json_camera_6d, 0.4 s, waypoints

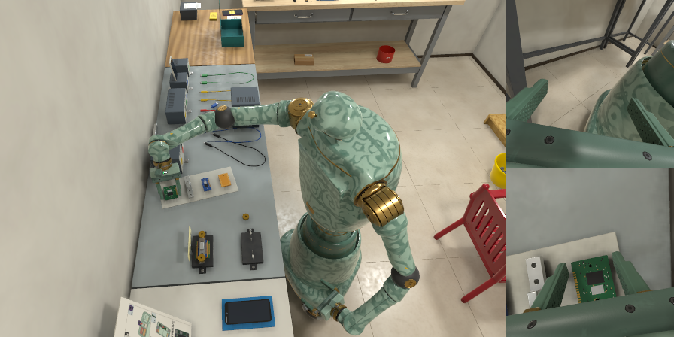R -334 106 1422, 13 91 39, -96 22 -20, 61. L 258 522 1480, -59 -33 73, 76 -54 37, 110. Base. Camera 2029, 1 -65 -76
{"right": {"position": [-0.334, 0.106, 1.422], "rotation": [0.263, 0.349, -0.900, -0.957, 0.215, -0.196], "gripper": 0.061}, "left": {"position": [0.258, 0.522, 1.480], "rotation": [-0.271, -0.775, -0.571, 0.757, -0.538, 0.370], "gripper": 0.110}, "base": [0.000, 0.000, 0.000]}

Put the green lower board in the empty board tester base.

{"right": {"position": [-0.334, 0.106, 1.422], "rotation": [0.263, 0.349, -0.900, -0.957, 0.215, -0.196], "gripper": 0.041}, "left": {"position": [0.258, 0.522, 1.480], "rotation": [-0.271, -0.775, -0.571, 0.757, -0.538, 0.370], "gripper": 0.110}, "base": [0.000, 0.000, 0.000]}
